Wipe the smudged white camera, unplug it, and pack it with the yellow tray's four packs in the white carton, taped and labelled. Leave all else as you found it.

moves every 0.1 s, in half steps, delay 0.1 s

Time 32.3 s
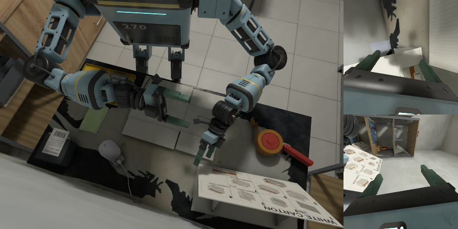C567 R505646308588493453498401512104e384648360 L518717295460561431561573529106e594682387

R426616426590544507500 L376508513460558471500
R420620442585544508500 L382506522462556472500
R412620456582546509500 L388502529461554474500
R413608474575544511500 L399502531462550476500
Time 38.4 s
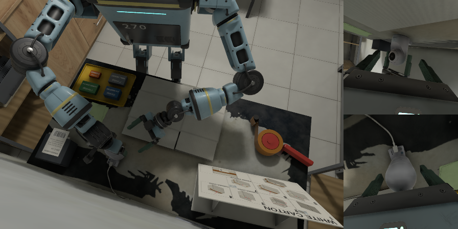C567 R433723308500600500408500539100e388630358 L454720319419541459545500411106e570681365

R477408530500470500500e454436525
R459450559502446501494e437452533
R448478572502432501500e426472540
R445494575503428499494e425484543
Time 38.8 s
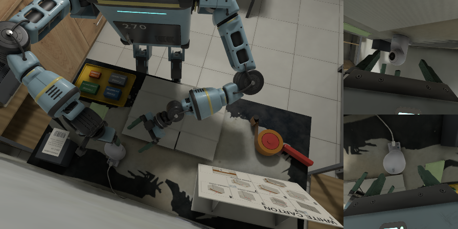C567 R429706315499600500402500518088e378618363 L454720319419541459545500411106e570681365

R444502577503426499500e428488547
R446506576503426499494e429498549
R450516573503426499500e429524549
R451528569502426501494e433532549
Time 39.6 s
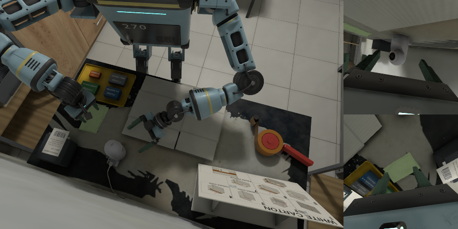C567 R404715348500600500448500414064e345628387 L454720319419541459545500411106e570681365

R475532535500458500500
R492508510500486500494
hold
hold
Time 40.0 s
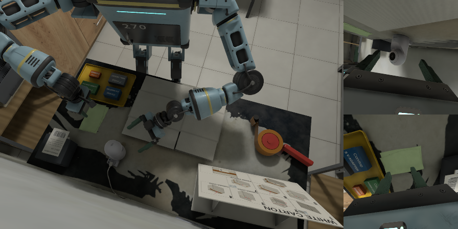C567 R400721354500600500472500404052e342631391 L454720319419541459545500411106e570681365

R501538496500502500500 L461520485500502500500
R501576492500504500500e510552485 L421538471500506500500
R500582489500504500500e512558485 L404546464
R501564492498504499497 L411542463498504499494
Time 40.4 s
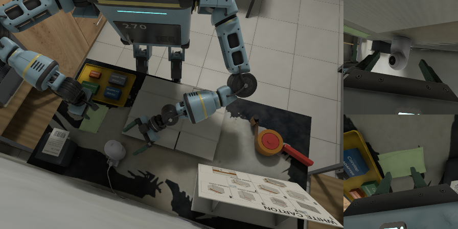C567 R400731353499600501470500404052e344639388 L443726314417540461543500410106e555683360

R503542497498502499497 L433534473
R502524501 L458522481
R500510500 L478510489
hold
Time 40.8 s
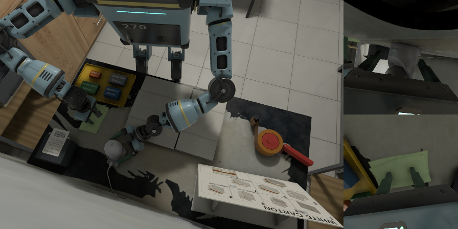C567 R400739352500600500469500405049e345643386 L431732309417540462542500409100e543684358

hold
L503500499501500498460
hold
hold
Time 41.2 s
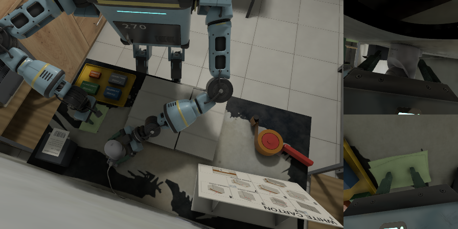C567 R400739352500600499469499405049e345643387 L430732308417541462542500409087e542683357

hold
hold
hold
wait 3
R499506502502500501490
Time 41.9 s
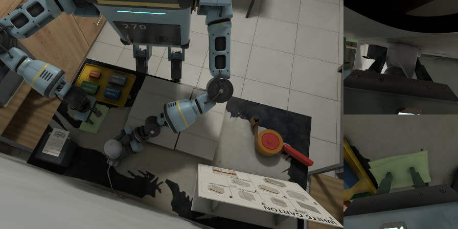C567 R400739352500600499469499405049e345643387 L430732309417541462542500409070e542683357

R499506502502500501490
R499506502501500498490
R499506502501500498490
R499506502502500501490
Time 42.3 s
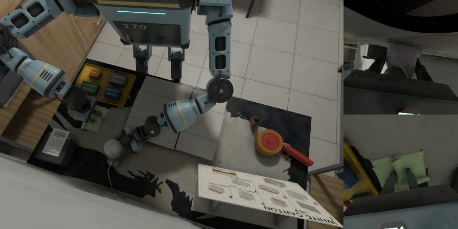C567 R400739352500600499470499405030e345643387 L430732309417541462542500409070e542683357

R499506502502500501490
R499506504500500500490
R499506504500500500490
R499506502502500501495
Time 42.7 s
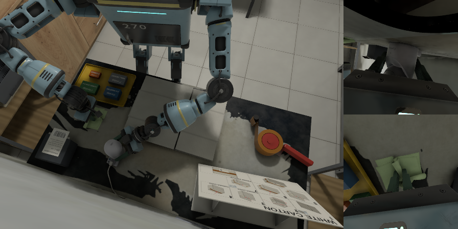C567 R400739352500600499470499405010e345643387 L430732309417541462542500409070e542683357

R499506502502502501495
hold
hold
hold
R499506502500500500490
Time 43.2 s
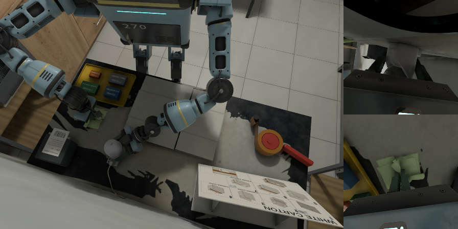C567 R400739352500600499469499405004e345643386 L430732309417541462542500409070e542683357

hold
hold
R499496502
R499450502
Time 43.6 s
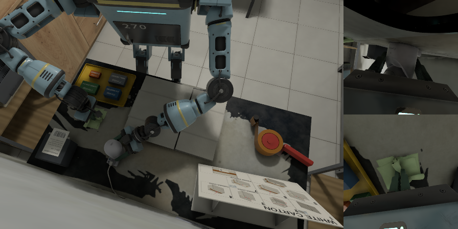C567 R400739352500600499469499405004e345643387 L430732309417541462542500409070e542683357

R501398498e482446519
R503374497e484432519
R508376490499500502500
R524386466494500504500
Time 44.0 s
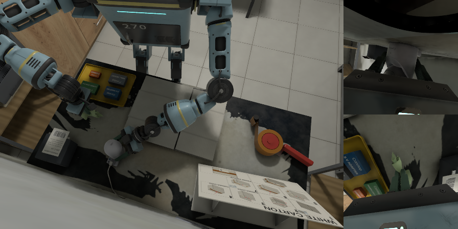C567 R401714351499600498469498405004e342630391 L430732309417541462542500409070e542683357

R543402442490500509500
R560426420484500513500
R572450410482500512500e578462421 L500502500
R581474405488500508500
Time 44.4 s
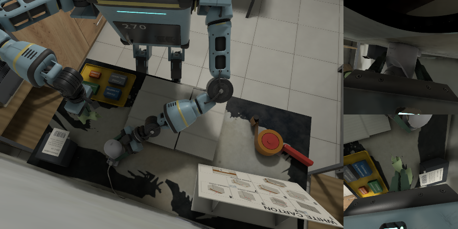C567 R411698338493599489469488406004e349623383 L430732309417541462542500409070e542683357

R585490405491500505500
R588506408
R583512415
R550510449e560510468
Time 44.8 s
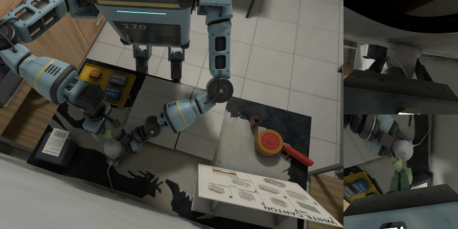C567 R431697317489598485469483406004e370622366 L430732309417541462542500409070e542683357

R516504482
hold
hold
hold
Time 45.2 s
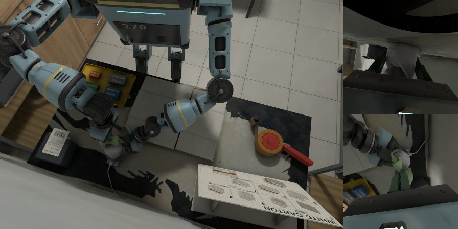C567 R435697313490598484469482407004e378623362 L430732309417541462542500409070e542683357

hold
hold
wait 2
R498524493
R498546488
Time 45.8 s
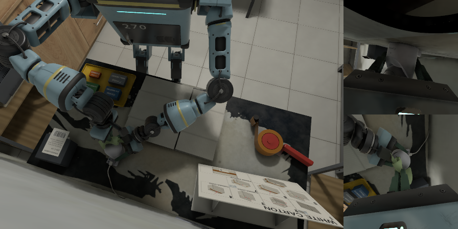C567 R435698313490598484469482407004e378623362 L430732309417541462542500409070e542683357

R498550488
R498544488
R497532490
R497522497
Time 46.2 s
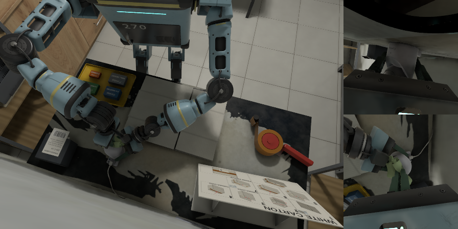C567 R434708310489598485469482406004e380629360 L430732309417541462542500409070e542683357

R501514509
R502514516e497498501
R499512504
R492508488
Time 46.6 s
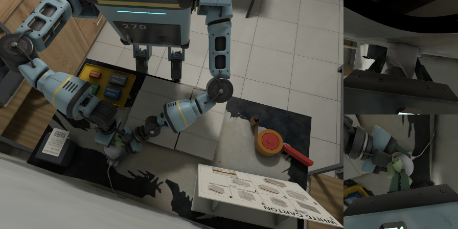C567 R435709312490598484470481407004e380630360 L430732309417541462542500409070e542683357

R486506475
R486506475
R493510491
R500514511
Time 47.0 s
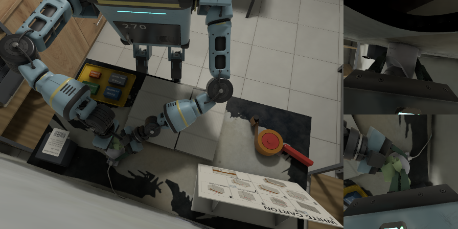C567 R434709309490598485469483406004e380630360 L430732309417541462542500409070e542683357

R505516521
R506516522
R502512507
R494508487
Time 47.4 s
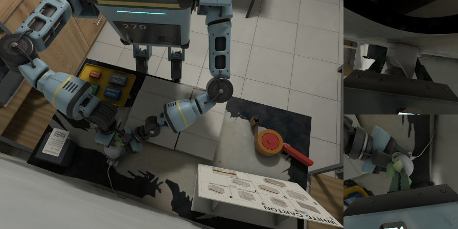C567 R435709312489598484470481407004e380630360 L430732309417541462542500409070e542683357

R491506475
R491506475
R495510491
R500514511e497496501
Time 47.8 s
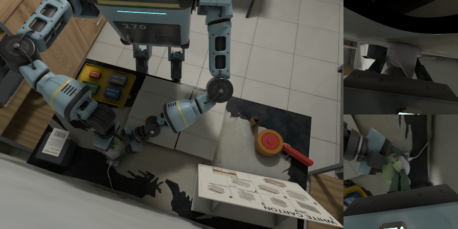C567 R434709308490598485469482406004e381631360 L430732309417541462542500409070e542683357

R502516522
R503516525
R497512507
R490508487
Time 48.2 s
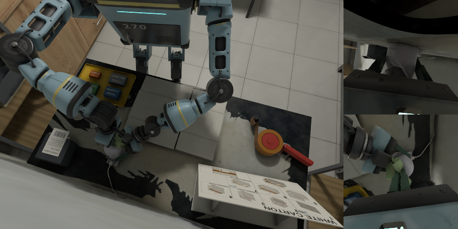C567 R435709312489598484470481407004e380629360 L430732309417541462542500409070e542683357

R485506477
R486506475
R493510491
R501514509
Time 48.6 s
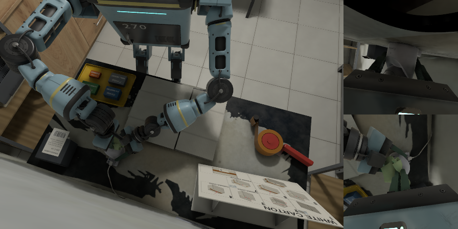C567 R434709309490598485469483406004e380630360 L430732309417541462542500409070e542683357

R505516521
R506516524
R500512504
R495508485
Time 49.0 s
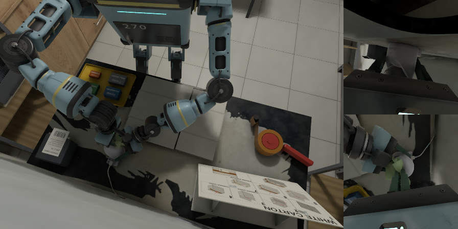C567 R435709312489598484470481407004e380630360 L430732309417541462542500409070e542683357

R491506475
R489498474
R491462494e494472504
R490424520501500498500e478452513
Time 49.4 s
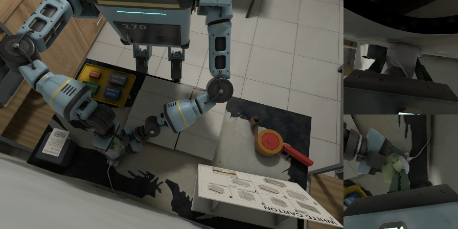C567 R434706308490598485469482406004e380628360 L430732309417541462542500409070e542684357

R471430551506498496500e444454532
R448468578512498492500
R434496590514500491500
R432512591516500491500
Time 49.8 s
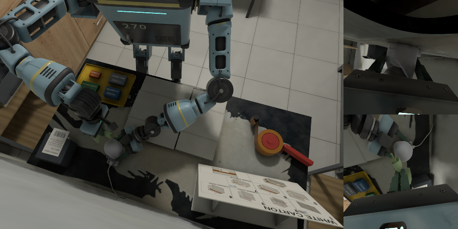C567 R424696323495599491470489405004e364622369 L430732309417541462542500409070e542683358

R433526588516500493500
R435542584513500494500e428520562
R439560577509500495500e440526558
R446574567e452532552
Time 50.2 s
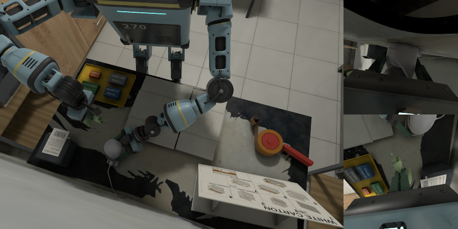C567 R411703339499600499469498405004e352625379 L430732309417541462542500409070e542683358

R450582560503500499500
R456578556
R473548535
hold
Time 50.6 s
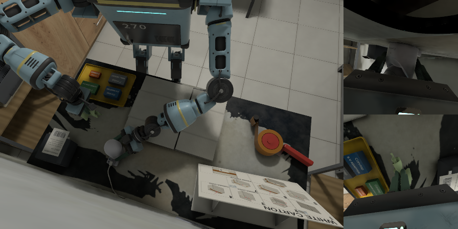C567 R400720352500600500469500405004e342633390 L430732309417541462542500409070e542683358

hold
hold
hold
hold
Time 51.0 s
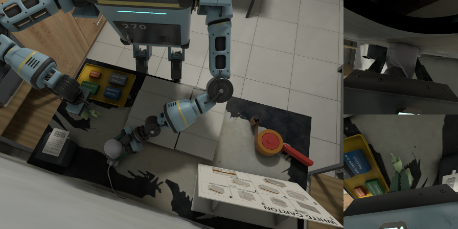C567 R400720352500600500469500405004e342634391 L430732309417541462542500409070e542683358

hold
hold
hold
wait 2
R500506500
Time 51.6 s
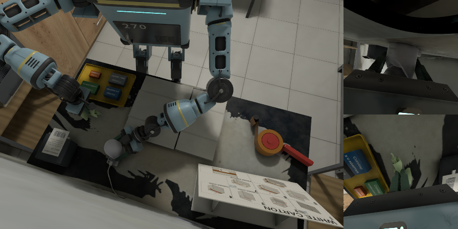C567 R400720352500600500469500405004e342634391 L430732309417541462542500409070e542683358

R500530500
R500556500
R500566500e513528484
R499566502e512526485
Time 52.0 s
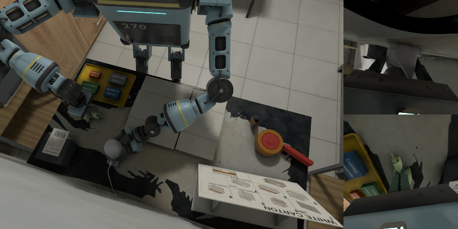C567 R400729352500600500469500405004e343637390 L430732309417541462542500409070e542683358

R500550500
R498532499500500500540
R500516500500500500540
R500504500500500500540
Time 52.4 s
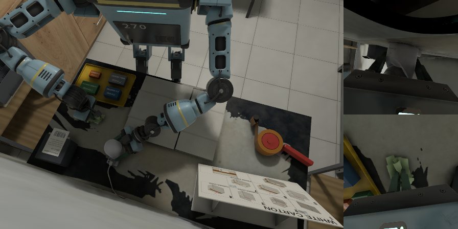C567 R400738352500600500469500405013e345642387 L430732309417541462542500409070e542683358

R500500500500500500530
hold
hold
R501492498
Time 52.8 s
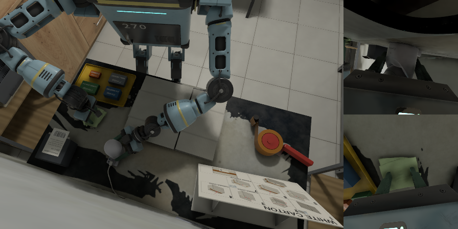C567 R400738352500600500469500405050e345643387 L430732309417541462542500409070e542683358

R500450494500504500500
R503404486500512500490
R514392465500534500480e500448496
R525402443502554501500e519454473
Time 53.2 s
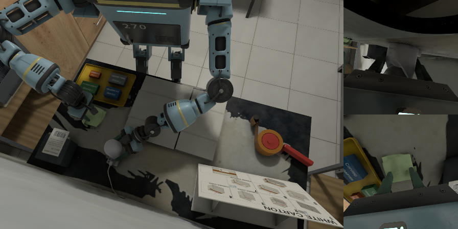C567 R401724350500600500462500408037e343638389 L430732309417541462542500409070e542683358

R529410427504566500500e530462462
R530416424503572499500e535466460
R532430420502574501500e544470455
R534446414503572503500
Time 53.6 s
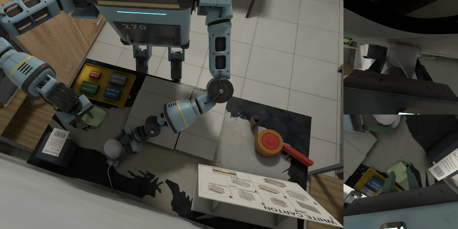C567 R408703332501600502417502445030e352627379 L430732309417541462542500409070e542683357

R537480407504572501500
R539510401502572501500
R541528398501572503500
R541534398501572503500e599528440
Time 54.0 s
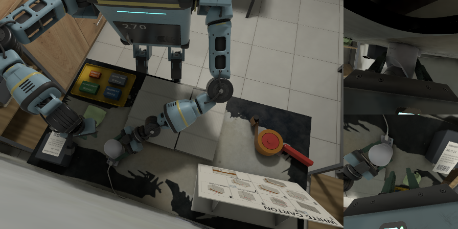C567 R417702310502600504400502497030e369630366 L430732309417541462542500409070e542683357

R535534411501562503500e594528453
R529528421501552503500e592530463
R525526432501544503500
R514516458499528502500
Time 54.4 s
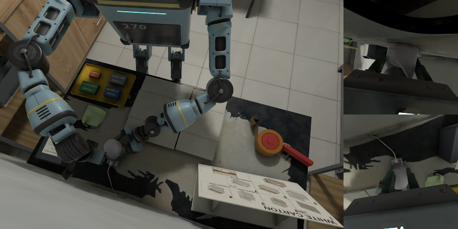C567 R425708293503600506408500539030e390636357 L430732309417541462542500409070e542683358

hold
hold
hold
hold
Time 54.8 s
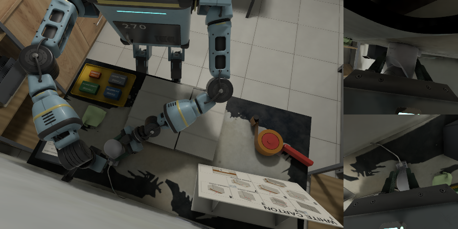C567 R425709291503600506410500543030e392637356 L430732309417541462542500409070e542683358

hold
R507542505500492500500 L500504500
R513580511500486500500 L500508500
R514594519499488502500
R510582517497494501500
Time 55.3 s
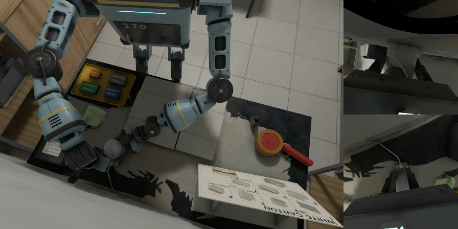C567 R427720293502600506407500537030e394645357 L430732309417541462542500409070e542683358

R506558513
R502534505e506512500
R502524501
R500522500
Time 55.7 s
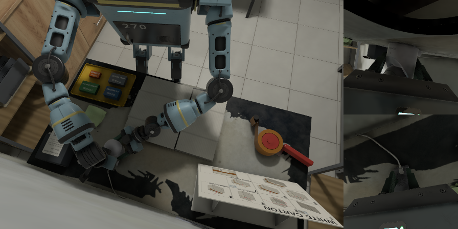C567 R428731296502600505407500536030e395649357 L430732309417541462542500409070e542683358

R500514500
hold
hold
R500500500500498500470
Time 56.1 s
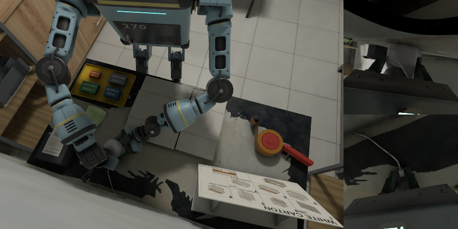C567 R428734296502600505407500536030e396651357 L430732309417541462542500409070e542683358

hold
hold
hold
R501498498
